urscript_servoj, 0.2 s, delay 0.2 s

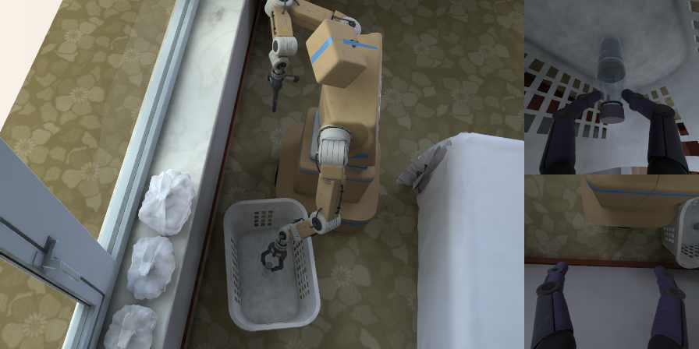R joints 120 9 -89 122 -84 16 115, 312 -95 617, -3 0 -100, 0 100 0, 126, tips 0 -74 146, 0 74 147. L joints 3 34 -41 57 14 -35 14, 225 529 161, 23 44 -87, -89 46 0, 29, tips 0 23 146, 0 -22 146. Torso joints 146. Camera 261 1077 2261, 3 -43 -90, -99 -16 4
servoj([2.0932, 0.1554, -1.5539, 2.1357, -1.4601, 0.2840, 1.9990]) # right
rq_move(0) # right
set_thumb([0.000, -0.074, 0.146]) # right
set_index([0.000, 0.074, 0.147]) # right
servoj([0.0602, 0.5991, -0.7135, 0.9863, 0.2379, -0.6039, 0.2375]) # left
rq_move(197) # left
set_thumb([0.000, 0.023, 0.146]) # left
set_index([0.000, -0.022, 0.146]) # left
set_torso([0.146])

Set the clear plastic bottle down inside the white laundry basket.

servoj([2.0930, 0.1541, -1.5546, 2.1337, -1.4602, 0.2841, 1.9982]) # right
servoj([0.0716, 0.5863, -0.7150, 0.9538, 0.2354, -0.5860, 0.2364]) # left
rq_move(227) # left
set_thumb([0.000, 0.008, 0.140]) # left
set_index([0.000, -0.001, 0.138]) # left
